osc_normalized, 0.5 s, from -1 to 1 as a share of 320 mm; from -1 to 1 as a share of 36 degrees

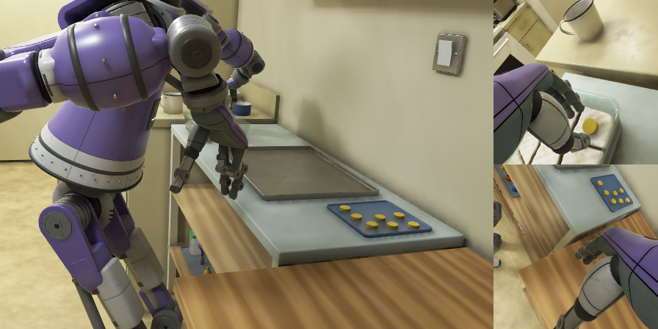R 236 -382 178, -15 -21 -97, 56 79 -26, 96, tips 15 -12 123, 23 106 124, 6 106 125, -10 40 66. L 99 765 75, 0 0 -100, 98 -20 0, 30, tips 14 -23 125, 24 -68 125, 6 -68 125, -10 -41 62. Base. Camera 360 -1107 441, -8 95 -29, 99 11 7

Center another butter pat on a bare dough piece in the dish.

[0.000, 0.000, 0.000, 0.000, 0.000, 0.000, -1.00, 0.000, 0.000, 0.000, 0.000, 0.000, 0.000, 0.000, 0.000, 0.000, 0.000, 0.000, 0.000, 0.212, -0.300, 0.051, -0.004, -0.005, -0.618, 0.32, 0.003, -0.002, 0.000, 0.000, 0.000, 0.000, 0.000, 0.000, 0.000, 0.000, 0.001, 0.007, 0.000, 0.000, 0.000]
